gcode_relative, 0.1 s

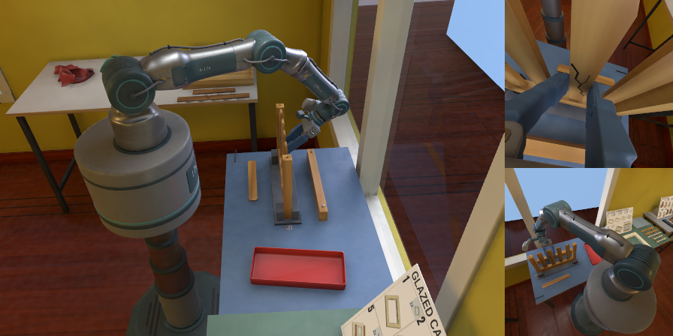R 481 268 190, -74 0 -67, 0 100 0, 33. Camera 382 -1001 1119, -2 77 -64, 100 -2 -6

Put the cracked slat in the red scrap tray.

G91 G1 X-0.2 Y-0.2 Z1.1 A0.0 B0.0 C0.0 S0.2
